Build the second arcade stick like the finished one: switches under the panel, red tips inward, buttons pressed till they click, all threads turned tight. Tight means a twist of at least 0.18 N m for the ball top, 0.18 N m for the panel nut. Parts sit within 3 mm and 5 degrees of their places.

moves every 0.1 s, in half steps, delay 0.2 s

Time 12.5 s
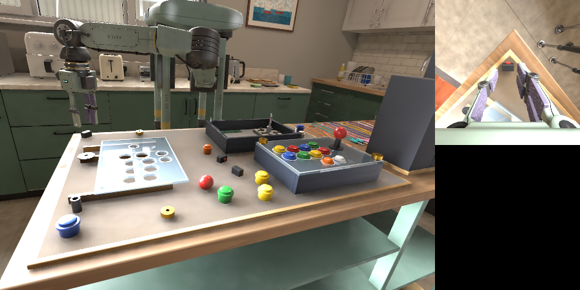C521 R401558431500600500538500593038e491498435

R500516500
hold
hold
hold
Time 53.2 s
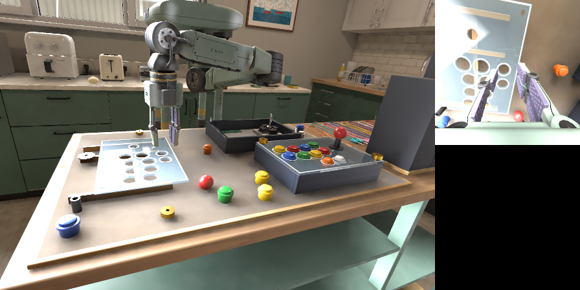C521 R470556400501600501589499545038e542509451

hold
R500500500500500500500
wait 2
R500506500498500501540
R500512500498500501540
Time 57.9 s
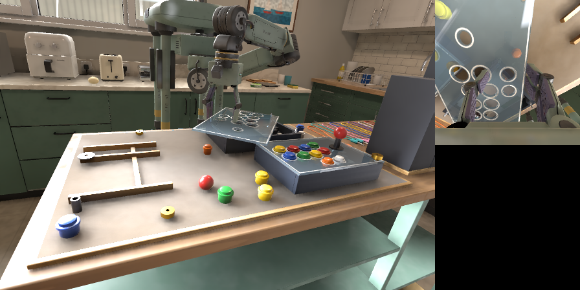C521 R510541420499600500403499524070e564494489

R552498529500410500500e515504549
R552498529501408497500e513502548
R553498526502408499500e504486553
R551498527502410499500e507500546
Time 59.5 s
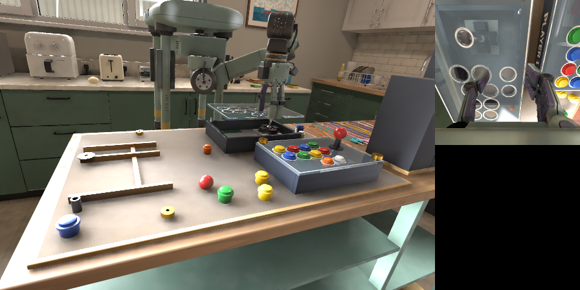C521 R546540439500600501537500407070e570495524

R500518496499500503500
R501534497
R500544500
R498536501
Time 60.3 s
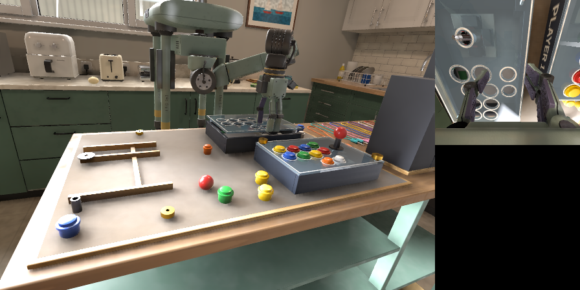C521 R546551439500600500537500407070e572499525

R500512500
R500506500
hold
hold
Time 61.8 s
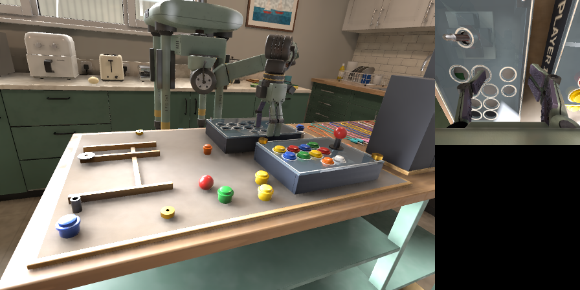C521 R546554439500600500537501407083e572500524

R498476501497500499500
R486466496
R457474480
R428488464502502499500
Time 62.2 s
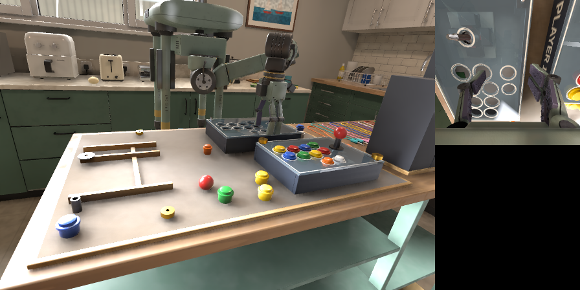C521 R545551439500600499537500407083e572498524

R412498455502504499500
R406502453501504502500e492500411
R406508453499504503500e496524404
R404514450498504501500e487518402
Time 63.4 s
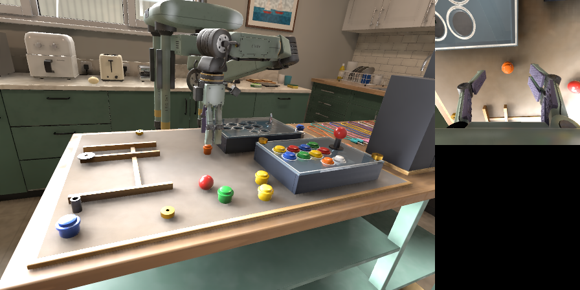C521 R499556416500600500532500405083e562496481

hold
R502512499500500500460
R502524499500500500460
R502528499500500500460
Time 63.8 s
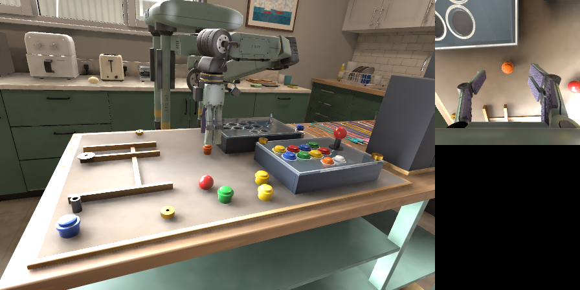C521 R500557415500600500532500405083e562496481

R501522502500500500460
R500512500500500500460
R500504500500500500466
hold
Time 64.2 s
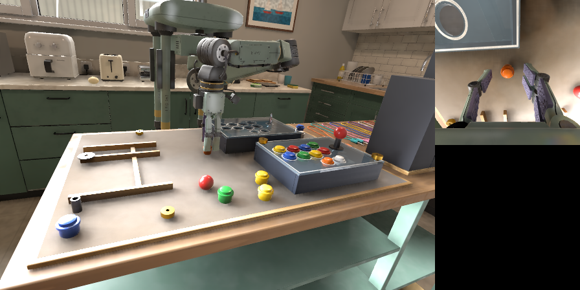C521 R500561415500600500532500405052e562498481

hold
hold
R500500500500500500482
hold
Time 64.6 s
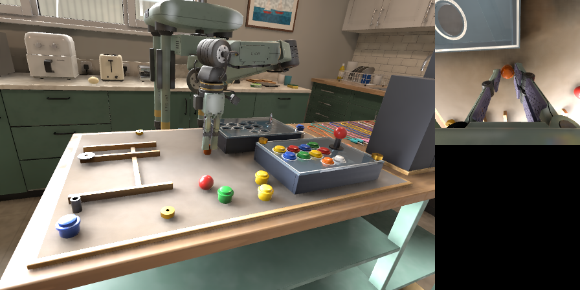C521 R500561416500600500532500405027e562498481

hold
hold
hold
hold
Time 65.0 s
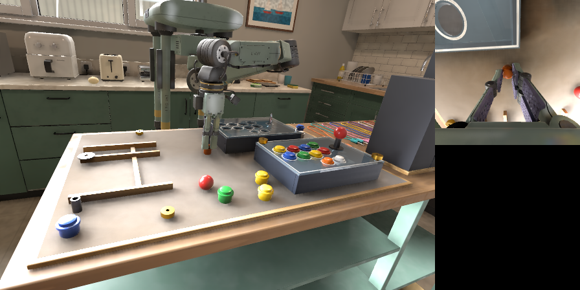C521 R500561416500600500532500405018e562498481

hold
hold
R500492500
R500472500
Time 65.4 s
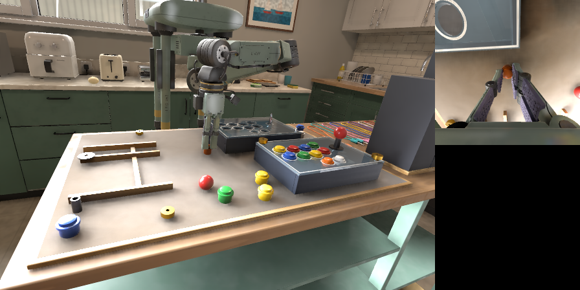C521 R500561415500600500532500405017e562498481

R505450502
R516436509
R534434516
R554444528e519492551
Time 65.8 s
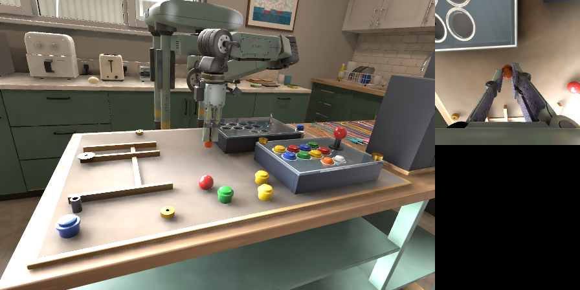C521 R501554416500600500532500405017e562496482

R571460534500500500500e527504565
R584478541e531512577
R588492545e529518578
R591500546
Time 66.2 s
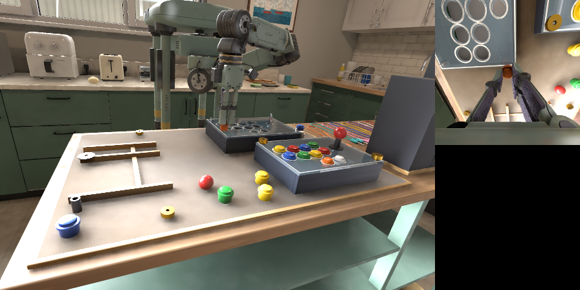C521 R516542423499600499532499405017e567494497

R587500542
R572498536
R550498525
R525500512
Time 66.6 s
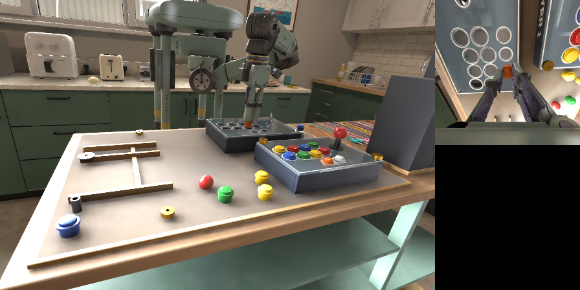C521 R532542432499600499532500405017e571498510

hold
hold
hold
hold
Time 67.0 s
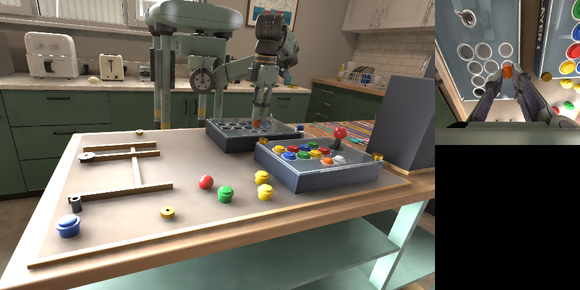C521 R537542434500600500532500405017e572499516

R497514499
R497530499
R497534499
R498530501
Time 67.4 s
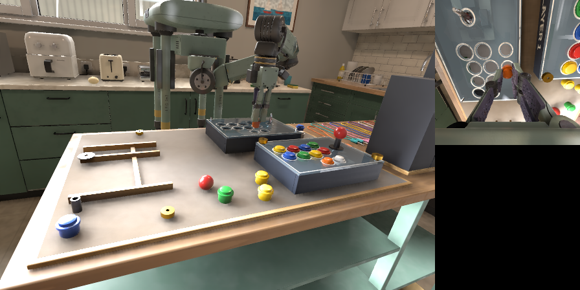C521 R537544434500600500532500405017e572499516

R500526500
R500526500e506518499
R500530500
R500532500
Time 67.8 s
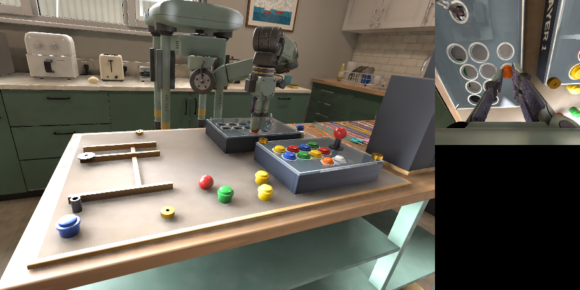C521 R537551434500600500532500405017e573502516

R500532500
R500530500
R500516500
R500502500
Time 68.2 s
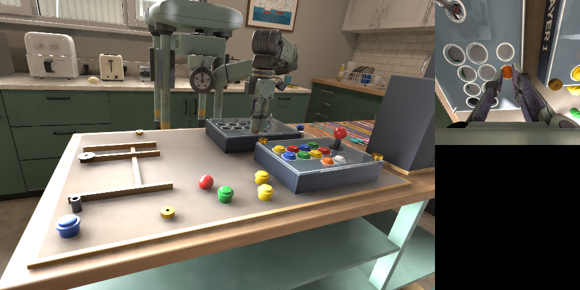C521 R537552434500600499532499405017e574504516

R500500500
hold
R500498500
hold
hold
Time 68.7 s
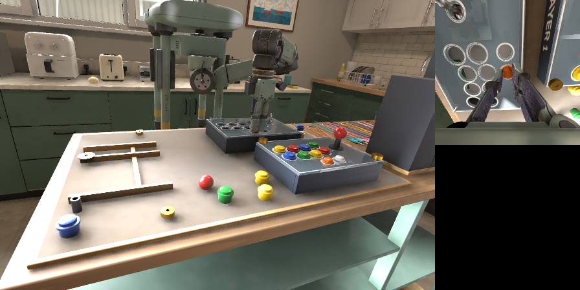C521 R537552434500600499532499405017e574503516

hold
R500498500502500499516
hold
R500500500501500502500
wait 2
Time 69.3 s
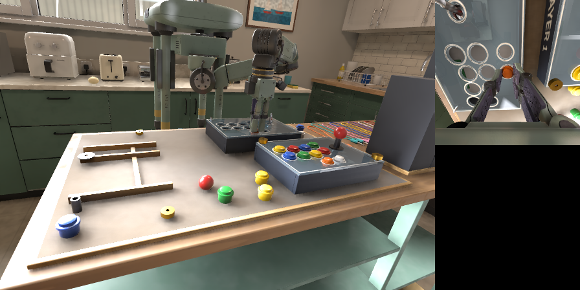C521 R537551434501600500532500405025e573503516

hold
R498490501
R500472500
R499468478
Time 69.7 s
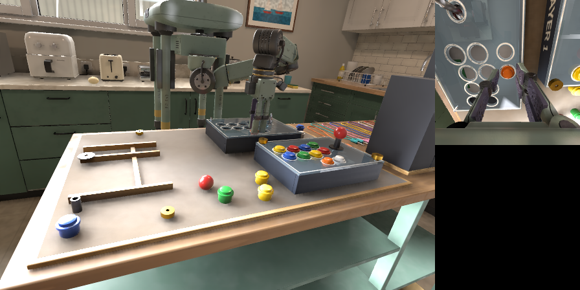C521 R537551434500600500532500405033e574503516

R499480439
R497496406
R497502386e478500393
R496504379e472506390
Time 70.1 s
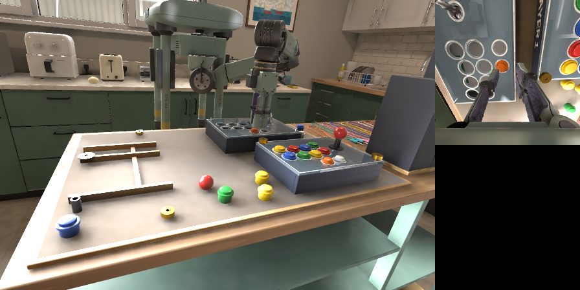C521 R537546428499600500532500405033e572500510

R496504379e464504392
R497512381e460510399
R497528381e456520399
R496542397e458526416
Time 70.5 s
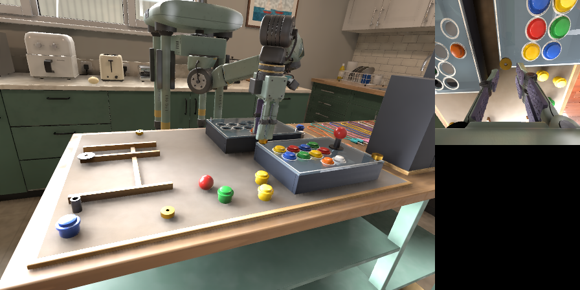C521 R536546403499600501532501405033e566500486

R497544420e464526435
R499532448e478520460
R499516478
hold
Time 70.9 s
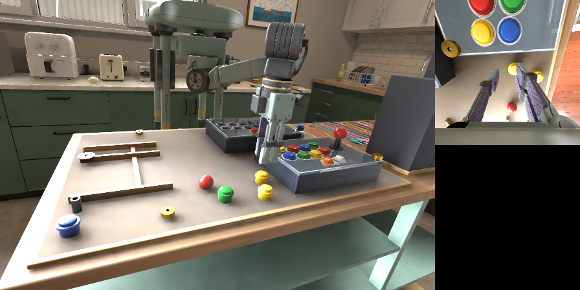C521 R535554381499600501531501405033e557505467

hold
hold
hold
R500512500
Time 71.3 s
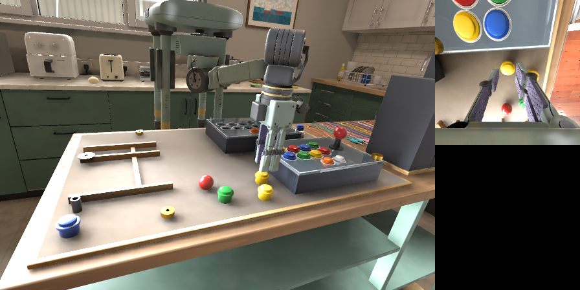C521 R535556378500600500532500405033e556506465

R499524498
R499526498
R499522498
R500512500
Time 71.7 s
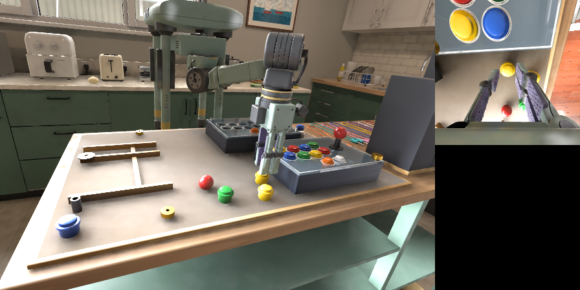C521 R535558378500600500532500405033e556508465

hold
R500500500499500498500
hold
hold
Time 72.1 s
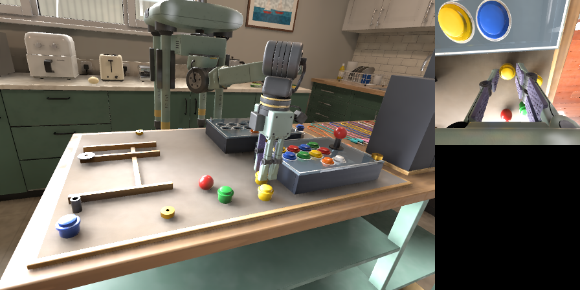C521 R535561378500600500532500405033e556509465

hold
hold
R500500500500500500480
hold
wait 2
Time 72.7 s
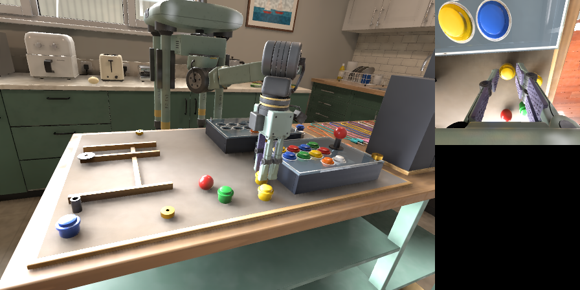C521 R535561378500600500532499405032e556509465

hold
hold
hold
hold
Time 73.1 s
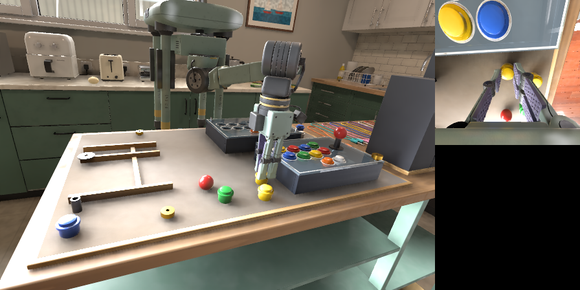C521 R535561378500600500532500405023e556509465

R500488500
R500468500501500502500
R501450518
R499442548
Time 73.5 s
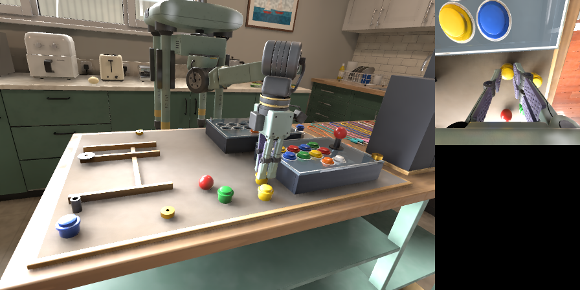C521 R535559378500600500532500405023e556507465

R499438573
R498436592
R497448602503500501500
R497468611
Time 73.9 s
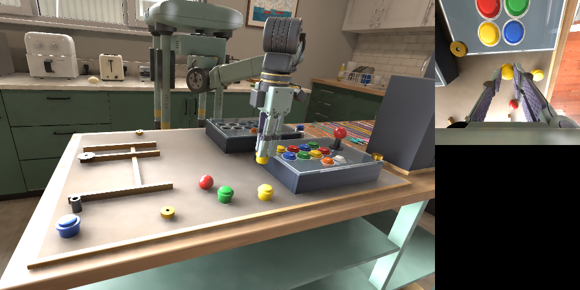C521 R535548387500600499532499405023e559502473

R498486617e537496596
R497498620e534506600
R496502623e527506604
R497502625e520506608
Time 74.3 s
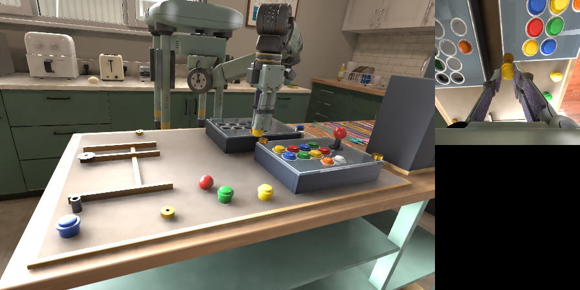C521 R534540410500600499532499405023e567497493

R499504610e513510595
R497506591e509512579
R499506560
R500502525
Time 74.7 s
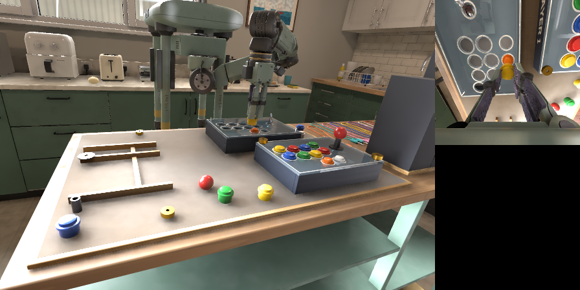C521 R533541436500600499532499405023e572498516

R498502505
hold
R500500500
R500508500
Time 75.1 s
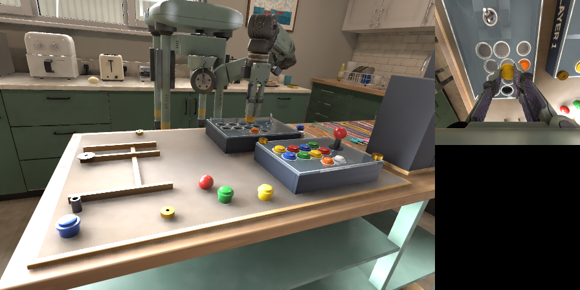C521 R533542444500600500532500405023e572499523

R500524500
R500534500
R500532500
R500528500499500498500
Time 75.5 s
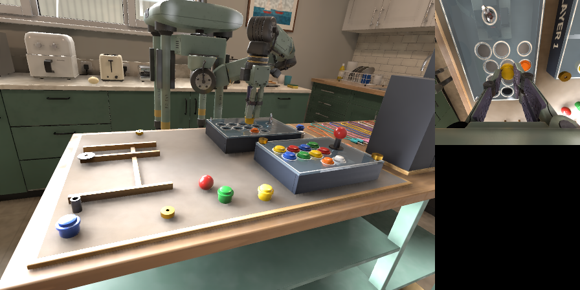C521 R533544444500600501532501405023e573500523

R500526500
R500528500
R500532500
R500532500
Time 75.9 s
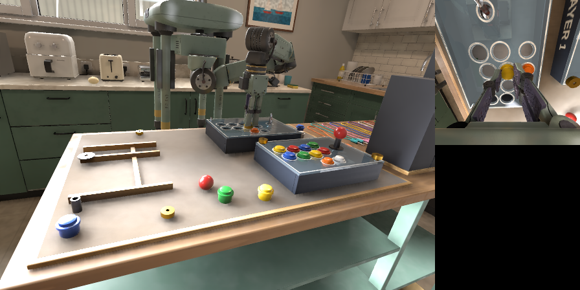C521 R533551444500600500532500405023e574503523

hold
R500524500
R500508500
R500500500
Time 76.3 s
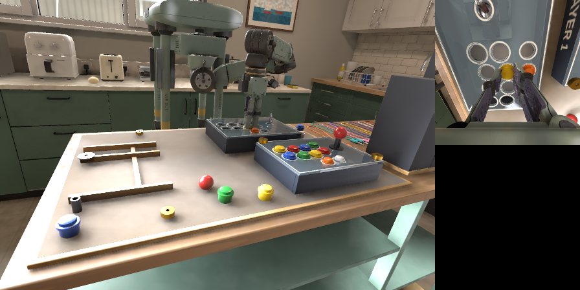C521 R533552444501600499532499405023e574503523

R500498500
hold
hold
R500498500501500502510
R500498500501500502508
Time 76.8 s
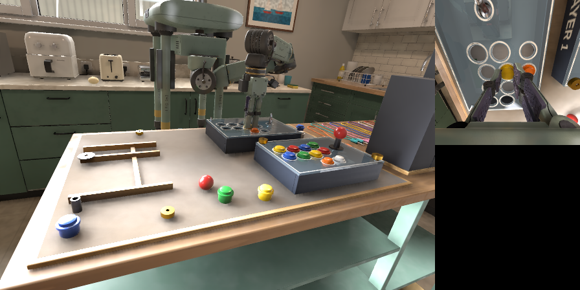C521 R533552444501600500532500405023e573503523

R500500500500500500500
hold
R500490500
R501470502e498496496
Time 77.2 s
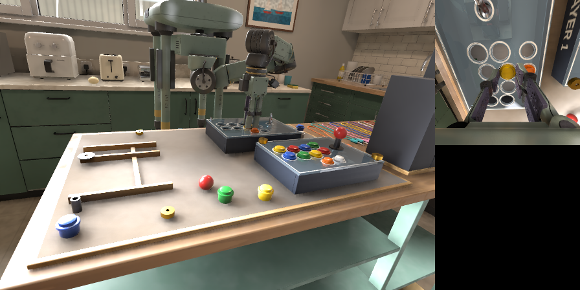C521 R533551444500600500532500405031e573503523

R518462508e497496511
R550466521e497500536
R575472532e497504557
R589472538e486484569
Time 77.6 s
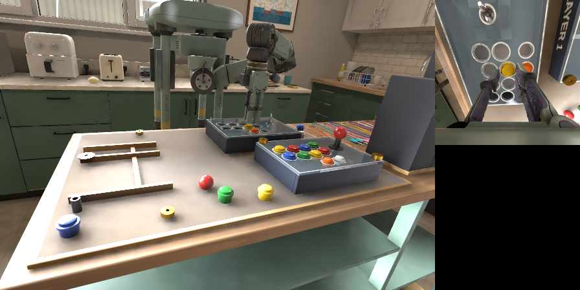C521 R534546444500600500531500405031e573502524

R595480541e482486571
R598494542
R595516541e489510554
R592536539e485502552
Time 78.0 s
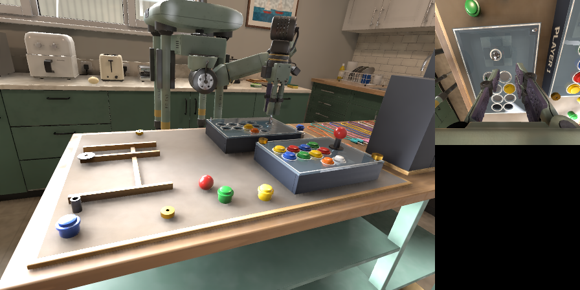C521 R553540453500600500532500405031e571501539

R589548538
R589552538
R582548533
R565540528
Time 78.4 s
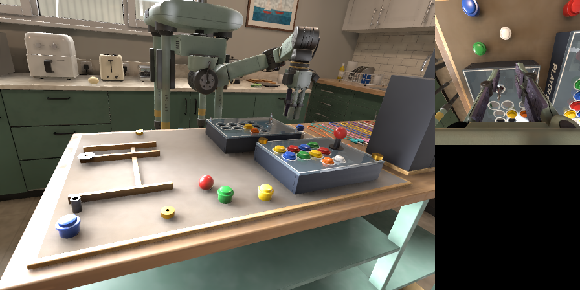C521 R573547461500600500532500405031e568504550

R542528518
R517512507
hold
hold
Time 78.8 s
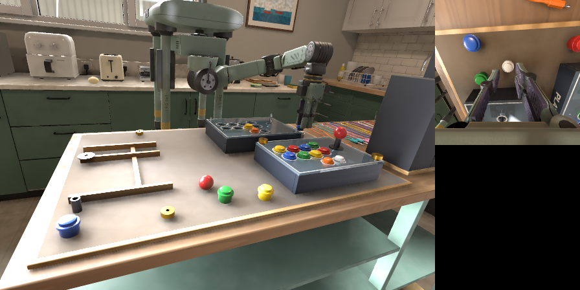C521 R588556468500600500532500405031e568510554

hold
hold
hold
R499500498
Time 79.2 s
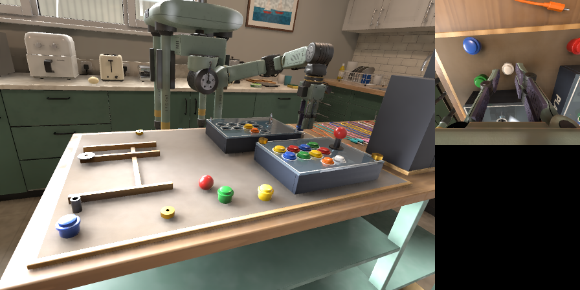C521 R588556468500600500532500405031e568510554

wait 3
R499512498500500500496
R499524498
R499528498
R500522500
